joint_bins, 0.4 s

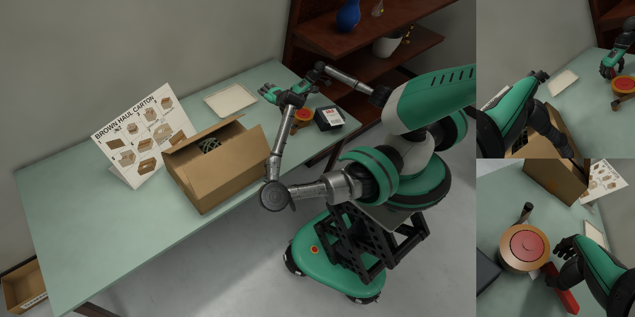R joints 75 19 -50 49 85 -79 -63, 639 -96 60, 0 0 -100, 14 99 0, 50, tips 15 14 124, 21 80 125, 4 80 125, -13 80 121, -28 82 109. L joints 79 69 -41 125 73 -76 43, 498 204 305, 19 -17 -97, -96 16 -21, 96, tips 14 36 107, 21 -130 107, 4 -130 108, -13 -131 104, -30 -124 84. Torso joints 216. Base. Camera -121 836 1104, 49 -35 -80, -57 -82 1

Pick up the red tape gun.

121 123 128 117 126 136 117 127 128 128 128 128 128 128 128 129 128 128 128 128 128 128 128 128 128 128 128 128 128 128 255 128 128 128 128 128 128 128 128 128 128 128 128 128 128 128 128 128 128 128
